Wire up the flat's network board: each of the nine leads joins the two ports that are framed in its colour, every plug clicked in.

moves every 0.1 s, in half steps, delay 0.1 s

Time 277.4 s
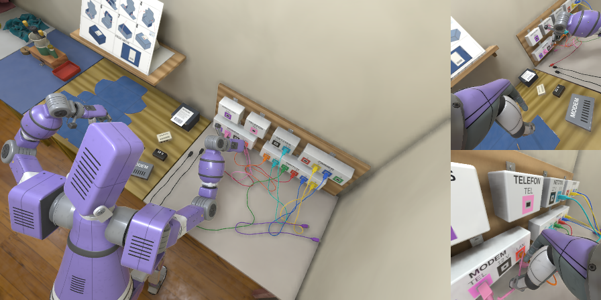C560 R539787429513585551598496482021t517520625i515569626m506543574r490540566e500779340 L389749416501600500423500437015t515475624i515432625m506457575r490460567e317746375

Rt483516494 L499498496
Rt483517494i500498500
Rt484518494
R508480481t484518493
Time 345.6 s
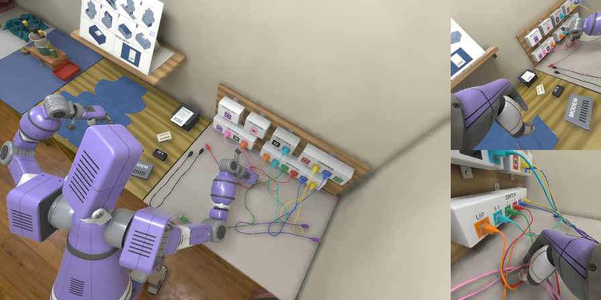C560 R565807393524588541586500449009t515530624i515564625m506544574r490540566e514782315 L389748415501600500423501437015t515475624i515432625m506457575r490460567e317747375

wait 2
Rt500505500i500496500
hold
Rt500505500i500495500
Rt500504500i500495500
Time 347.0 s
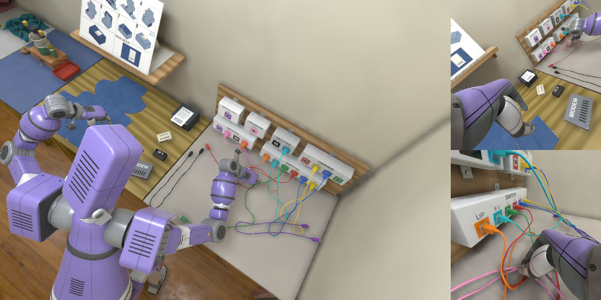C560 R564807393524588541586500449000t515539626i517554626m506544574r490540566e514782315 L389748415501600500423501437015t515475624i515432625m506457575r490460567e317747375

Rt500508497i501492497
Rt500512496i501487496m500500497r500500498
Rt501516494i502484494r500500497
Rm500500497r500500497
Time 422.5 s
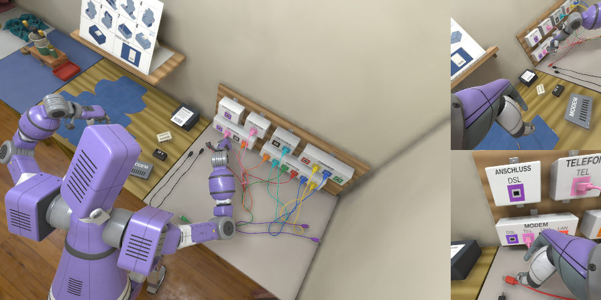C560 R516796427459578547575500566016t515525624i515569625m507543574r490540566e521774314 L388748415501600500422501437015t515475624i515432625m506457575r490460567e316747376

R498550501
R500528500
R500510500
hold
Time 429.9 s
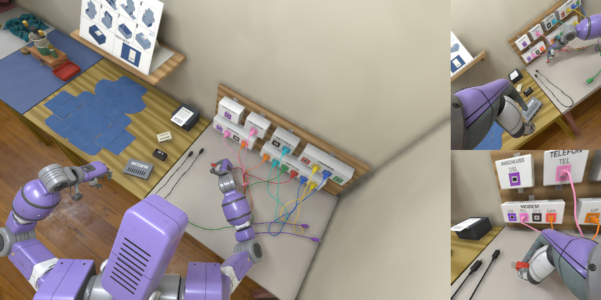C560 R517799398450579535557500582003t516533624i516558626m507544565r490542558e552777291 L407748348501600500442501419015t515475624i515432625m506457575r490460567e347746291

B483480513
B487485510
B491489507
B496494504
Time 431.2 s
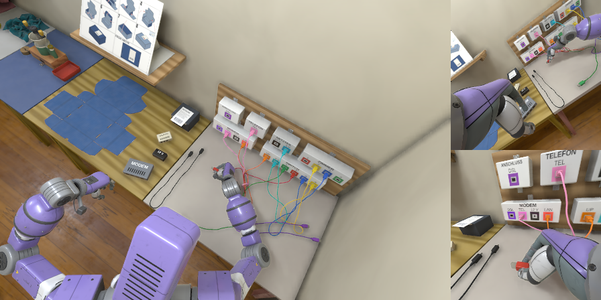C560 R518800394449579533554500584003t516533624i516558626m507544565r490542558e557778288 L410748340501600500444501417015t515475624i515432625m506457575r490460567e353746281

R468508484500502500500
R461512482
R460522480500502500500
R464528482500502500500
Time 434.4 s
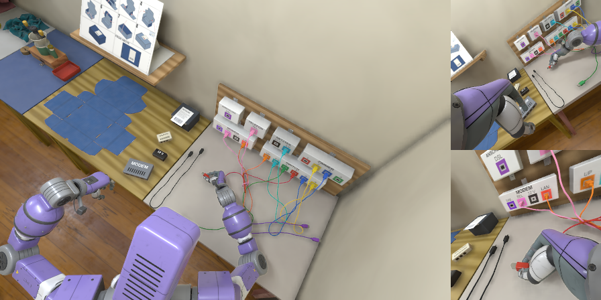C560 R507805388429564531557525578003t515533624i516558625m507545564r490543557e556782284 L410748340501600500444500417015t515475624i515432625m506457575r490460567e353747281

R502506503462504509500t501509497i502491497
R504506502464506512500t501507498i501492498
R504506502464506515500i501493498
R504506502466508518500
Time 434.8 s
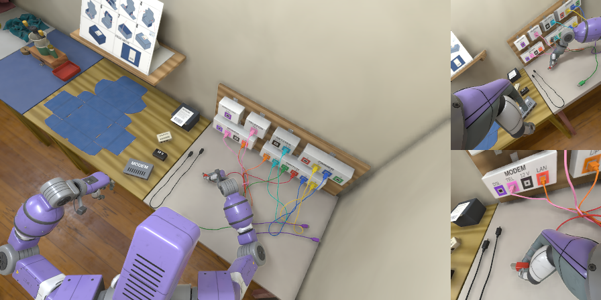C560 R508806387425564517557549566003t515533624i516558626m507545563r490543557e553778292 L410748340501600500444501417015t515475624i515432625m506457575r490460567e353747281

R504506502467508520500m500500501
R503506500472508519500
R503504500476508518500
R503506500482508513500
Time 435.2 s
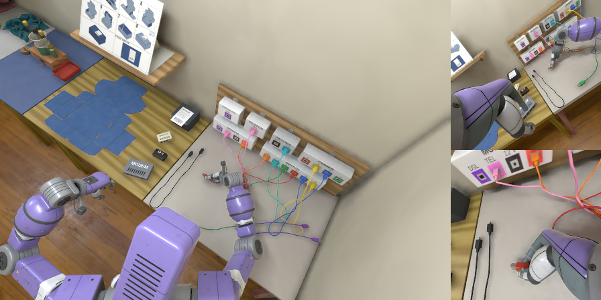C560 R508807387417555509552569550003t515533624i516558626m507545564r490543557e550776297 L410748340501600500444501417015t515475624i515432625m506457575r490460567e353747281

R503506500487506510500
R503508500
R500510500r500500501
R500506500500500500500t500504499i500497498m499500502r500499503
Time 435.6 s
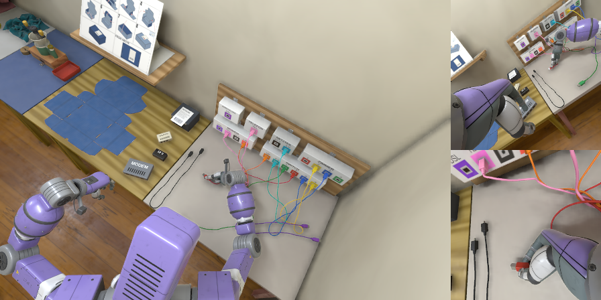C560 R508809387415552508550574545003t515533624i516558626m507545564r490543557e549775298 L410748340501600500444501417015t515475624i515432625m506457575r490460567e353747281

R500500500t500497500i499504500m499499505r500498506
R500494500t500493500i499509500m500499508r500498507
R500492500t500492500i499510500r500499506
R500492500504500495500i499507500m500500505
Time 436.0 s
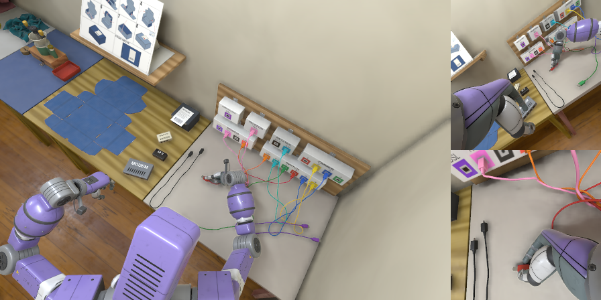C560 R508808387415552508550574545012t515527624i515566625m507544572r490540564e549775298 L410748340501600500444501417015t515475624i515432625m506457575r490460567e353747281

R500492500508498487500
R499492498512496479500
R499490498515496474500
R498490497517496470500
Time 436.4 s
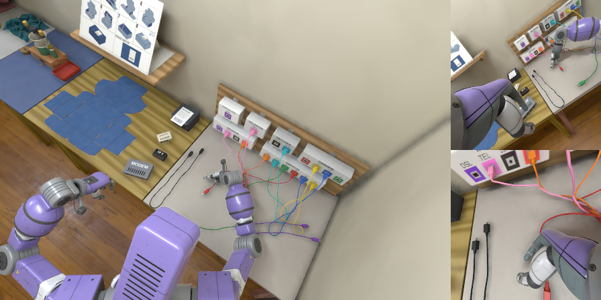C560 R508807387421560510556565550016t515525624i515569626m506544574r490540566e550775297 L410748340501600500444500417015t515475624i515432625m506457575r490460567e353747281

R498492497520496470500i500499500
R499492496521498472500e515500486
R502494496522498473500
R502494496522498473500
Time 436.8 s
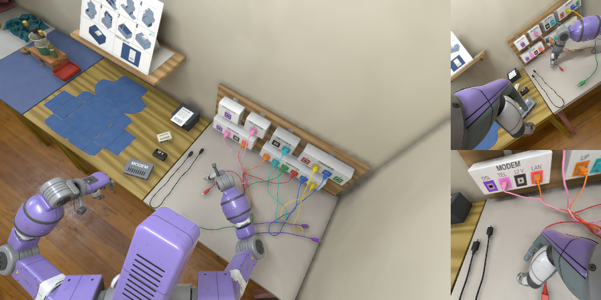C560 R509805387437575520568541561016t515525624i515568626m506544574r490540566e553775294 L410748340501600500444501417015t515475624i515432625m506457575r490460567e353746281

R501498494524498475500
R502496493526500475500
R504498492528500477500
R502496493526500481500
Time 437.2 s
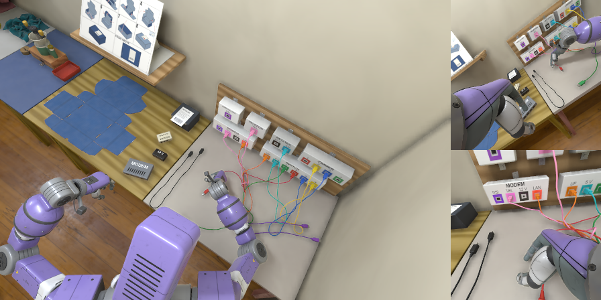C560 R510805386449580532573520566016t515525624i515568626m506544574r490540566e554777291 L410748340501600500444500417015t515475624i515432625m506457575r490460567e353746281

R502498493521500484500
R504500495519502488500
R504502495514502492500
hold
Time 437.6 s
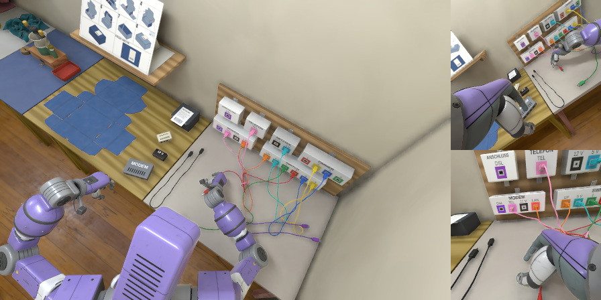C560 R511804385458579545574501567016t515525624i515568626m506544574r490540566e556780286 L410748340501600500444501417015t515475624i515432625m506457575r490460567e353746281

hold
R501500502500500500500
hold
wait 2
R500496497501492502500
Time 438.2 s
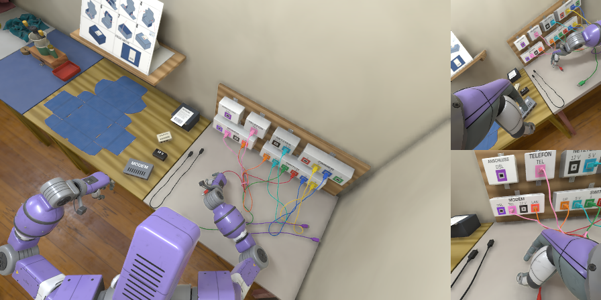C560 R511804385459579546574500567016t515525624i515568626m506544574r490540566e556780286 L410748340501600500444501417015t515475624i515432625m506457575r490460567e353746281

R502492496504484502500
R505492494505472504500
R505492494505464506500e548470484
R505492494504462509500t500501500e549464486
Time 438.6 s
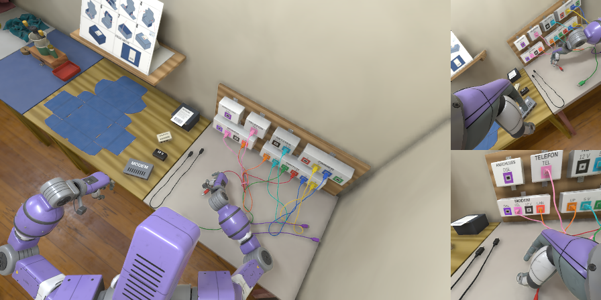C560 R511803384449576539561500579016t515525624i515568626m506544574r490540566e563777283 L410748340501600500444501417015t515475624i515432625m506457575r490460567e353746281

R504494495504460509500e543462488
R502496493504460509500
R504496495503460508500
R504496492503460508500
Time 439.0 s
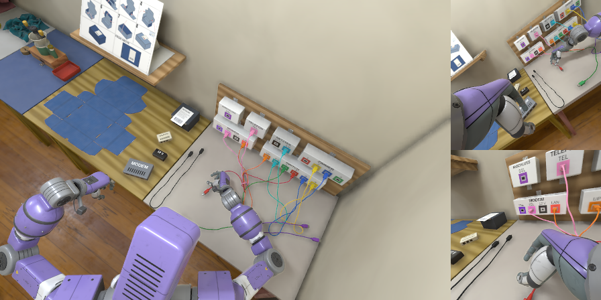C560 R511802382435572525537500593015t515526624i515568626m506544574r490540566e571769281 L410748340501600500444501417015t515475624i515432625m506457575r490460567e353746281

R504496492503460510500
R504498492502462509500
R504498495502462509500
R501500494500460510500
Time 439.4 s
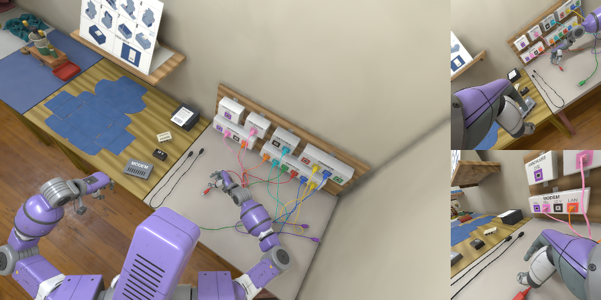C560 R512801380427568507510500599015t515526624i515568626m506544574r490540566e574763283 L410748340501600500444501417015t515475624i515432625m506457575r490460567e353746281

R498502491500458510500
R498500491500458510500
R497502490500460510500
R497502490500460510500
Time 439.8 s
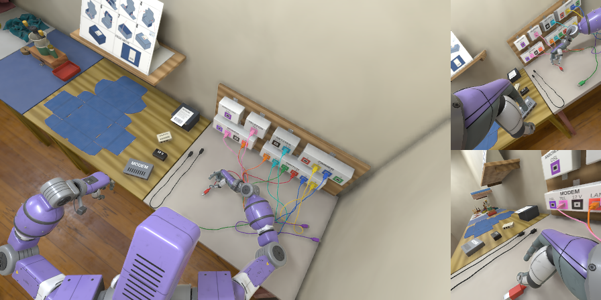C560 R512801378423562486482500598015t515526624i515568626m506544574r490540566e568766288 L410748340501600500444501417015t515475624i515432625m506457575r490460567e353746281

R497506490499460508500
R498506491498464507500
R498506491496470505500
R497506490496474505500
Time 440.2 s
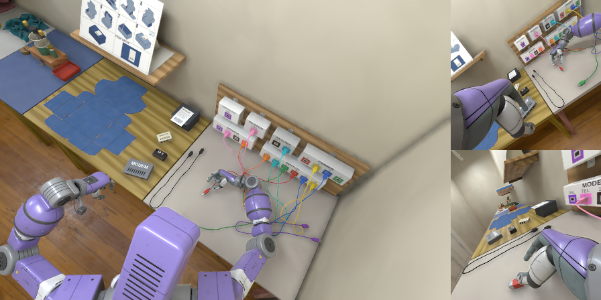C560 R512802375426558465458500591015t515526624i515568626m506544574r490540566e559766297 L410748340501600500444500417015t515475624i515432625m506457575r490460567e353746281

R497506490498482504500
R498504494498490501500
hold
hold
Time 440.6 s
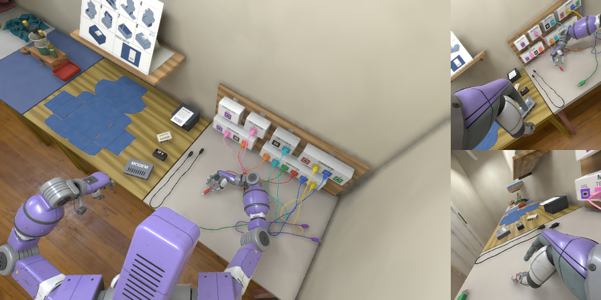C560 R511803373428556458450500586015t515526624i515568626m506544574r490540566e555765301 L410748340501600500444501417015t515475624i515432625m506457575r490460567e353746281

R500502500500500500500
R500500500
hold
hold
hold
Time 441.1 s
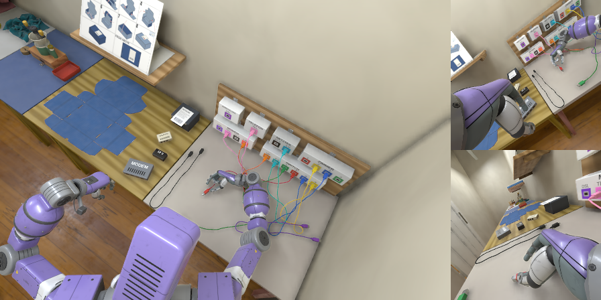C560 R511803373428556458450500586015t515526624i515568626m506544574r490540566e555765301 L410748340501600500444501417015t515475624i515432625m506457575r490460567e353746281

R498508497
R496514495502498499500
R494516495502496499500
R494514495
R494516495500498500500
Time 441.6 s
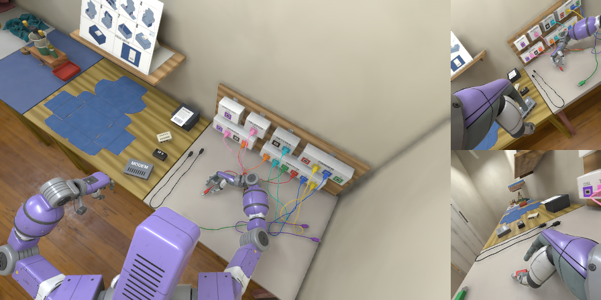C560 R511805372429556458449500586015t515526624i515568626m506544574r490540566e555766301 L410748340501600500444500417015t515475624i515432625m506457575r490460567e353746281

R494516495500498500500
R494516495502496499500
R494516495
R494516495499496498500
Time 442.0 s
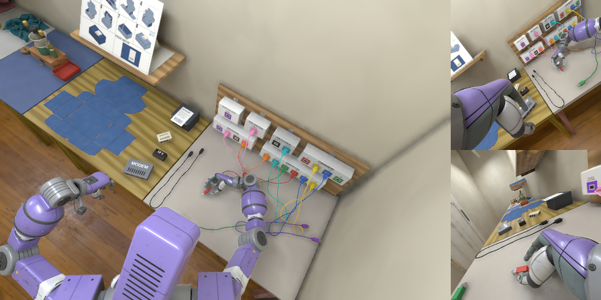C560 R509808371430557457447500585015t515526624i515568626m506544574r490540566e553767301 L410748340501600500444501417015t515475624i515432625m506457575r490460567e353746281

R495514496
R496508498
R499504498
Rr500500501
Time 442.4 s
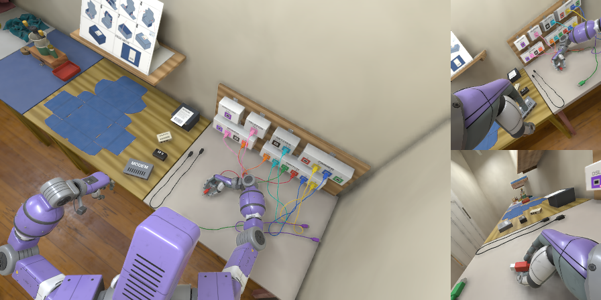C560 R508811371431557455446500584015t515526624i515568626m506544574r490540566e552768302 L410748340501600500444501417015t515475624i515432625m506457575r490460567e353746281

Rt500502500i500497500
R499502498500500500500t500504500i500494500
Rt500504500
Rt500504500i500494500
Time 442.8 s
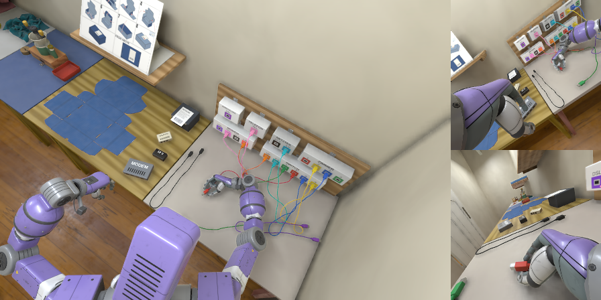C560 R508811370431558455446500584011t515528624i515564626m506544574r490540566e552768302 L410748340501600500444501417015t515475624i515432625m506457575r490460567e353746281

Rt500504500i501494500
Ri501494500
Rt500504500i501494500
Rt500503499i500495498
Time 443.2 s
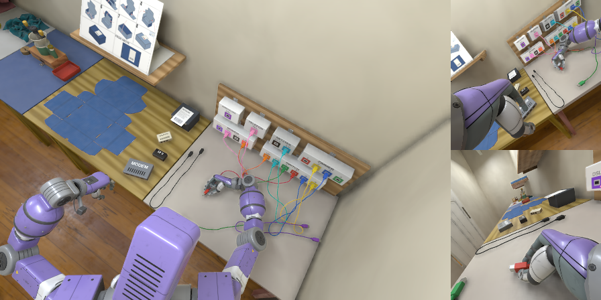C560 R508811370431558456446500584005t515532624i516559626m506544574r490540566e552768302 L410748340501600500444501417015t515475624i515432625m506457575r490460567e353746281

Rt501510497i502488496m500500498r500500498
Rt502516495i503482493m500500497r500500497
Rt502517495i503482494m500500497r500500497
Rt502517495m500500497r500500497
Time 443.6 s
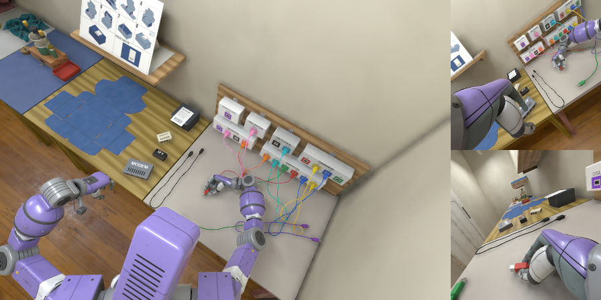C560 R508811370431557455446500584003t515532624i516556626m506544573r490540564e552768302 L410748340501600500444501417015t515475624i515432625m506457575r490460567e353746281

Rm500500497r500500497
R500502500m500500497r500500497
Rt502517495i503482493m500500497r500501497
Rt502516495i503484493m500500497r500501497
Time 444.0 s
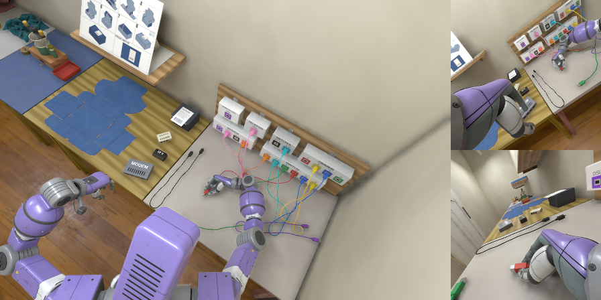C560 R508811370431557455445500584003t515533624i516556626m506544568r490540560e552768302 L410748340501600500444501417015t515475624i515432625m506457575r490460567e353746281

Rt501518495i503482493m500500497r500501497
R500496500m500500497
R500488500m500500497r500501498
R500474500t501516495i503484494m500501498
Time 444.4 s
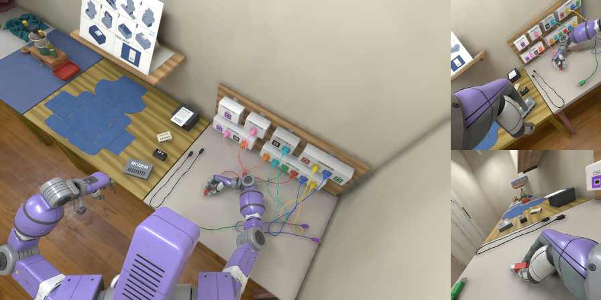C560 R508811370431557455445500584003t515533625i516556626m506544565r490542557e553768301 L410748340501600500444501417015t515475624i515432625m506457575r490460567e353746281

R500460500t501511497i502489497m500501498r500501499
R500452500t501510497i502490497r500501500
R500452500m500500501e525484494
R500470500r500500501
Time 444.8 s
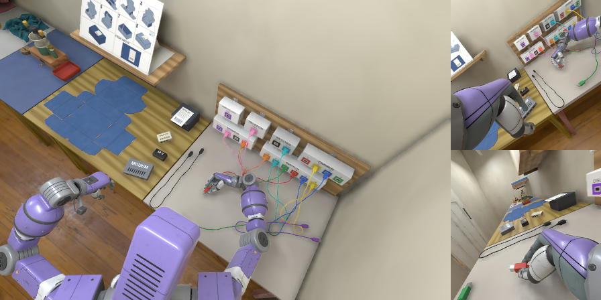C560 R508802370431557455446500584004t515532625i516557627m506545563r490543556e557766300 L410748340501600500444501417015t515475624i515432625m506457575r490460567e353746281

hold
R500498500
hold
B501501499
B507505494
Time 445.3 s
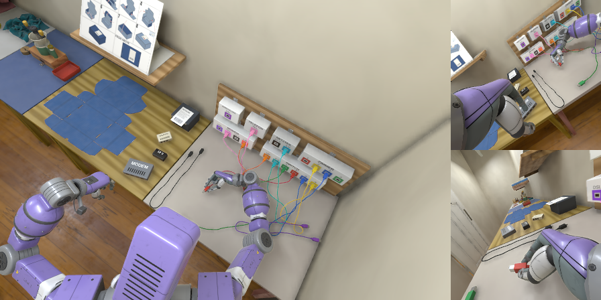C560 R508800370431557455446500584004t515532625i517556626m506545564r490543557e558765300 L410748340501600500444501417015t515475624i515432625m506457575r490460567e353746282

B518512486
B531520476
B540526469
B544529466
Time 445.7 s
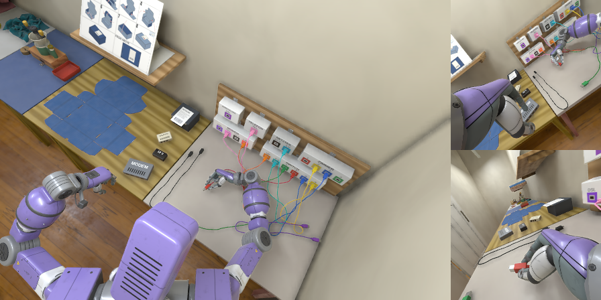C560 R509799376429557459450500586004t515532625i517556626m506545564r490543557e555765305 L410748351501600500440501420015t515475624i515432625m506457575r490460567e349746299

B540527469
B533522474
B521514483
hold
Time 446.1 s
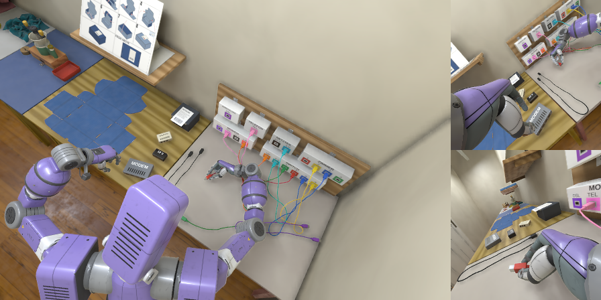C560 R511800389426557465457500590004t515532625i517556626m506545564r490543557e551765312 L409748372501600500434500425015t515475624i515432625m506457575r490460567e345746322

hold
hold
hold
hold
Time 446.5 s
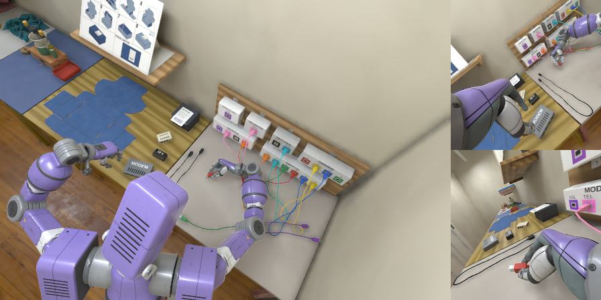C560 R512800388426557465458500591004t515532625i517556626m506545564r490543557e551765312 L410748372501600500433501425015t515475624i515432625m506457575r490460567e345746322

hold
hold
R504488495500508500500
R506478491500516497500t502514496i502487495
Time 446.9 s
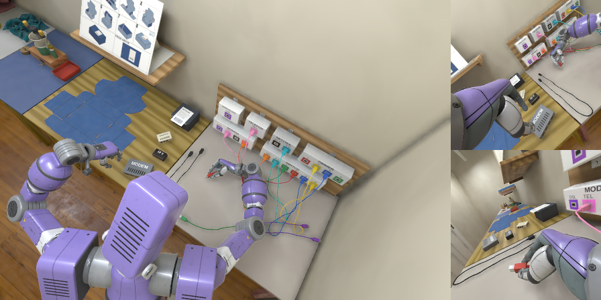C560 R511800389426557465458500591004t515532625i517556626m506545564r490543557e552765311 L410748372501600500433501425015t515475624i515432625m506457575r490460567e345746322

R511464484502528496500t502516496i502485495
R515454476501536494500t502516495m500500499
R520452473502538493500t502517495i502484494r500500499
R522452473502538493500t501515495i502485494
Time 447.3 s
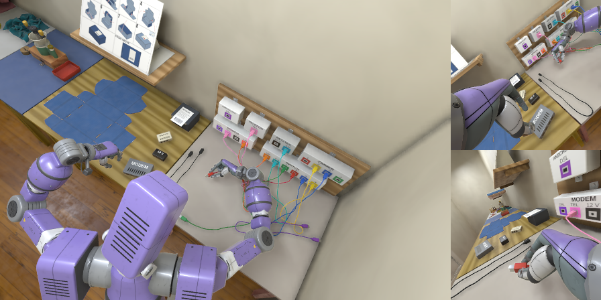C560 R513793386423560479475501597003t515533625i516557627m506545564r490543557e561764300 L410748372501600500433501425015t515475624i515432625m506457575r490460567e345746322

R525454474504538495500
R527456472502538496500
R532458469502538496500
R534458469500538497500
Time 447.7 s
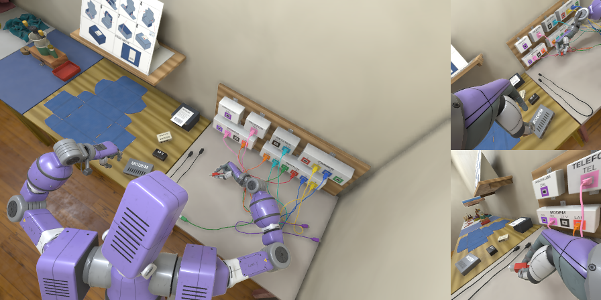C560 R519783381423564505506499600003t515533625i516556626m506545563r490543556e574751280 L410748372501600500433501425015t515475624i515432625m506457575r490460567e345746322

R540460470499538498500
R543462470498538501500
R547462470496538505500
R550464470494538509500
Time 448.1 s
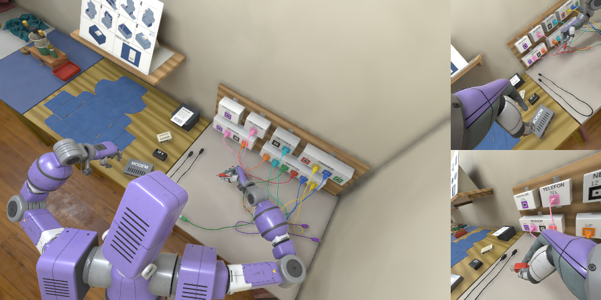C560 R528774375428565525532499595003t515533625i516556626m506545563r490543556e579736268 L410748372501600500433501425015t515475624i515432625m506457575r490460567e345746322

R554466472493538510500
R554470472491536514500
R557472472492534519500
R556476475491532522500
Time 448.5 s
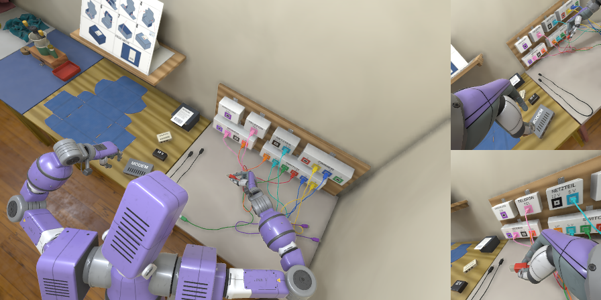C560 R540767370432561541556507583003t515533625i516556626m506545563r490543556e579720258 L410748372501600500433501425015t515475624i515432625m506457575r490460567e345746322

R557478480490530523500e492460466
R556480481488528524500e491468472
R558482481489528526500e489464476
R557486482490526527500
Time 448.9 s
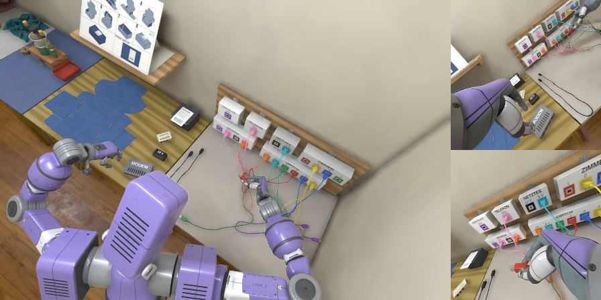C560 R551762366432552551569523568003t515533625i516556626m506545563r490543556e577712252 L410748372501600500433501425015t515475624i515432625m506457575r490460567e345746322

R554486485490526527500
R553486488489524528500
R552488489490524530500
R550490490490522530500
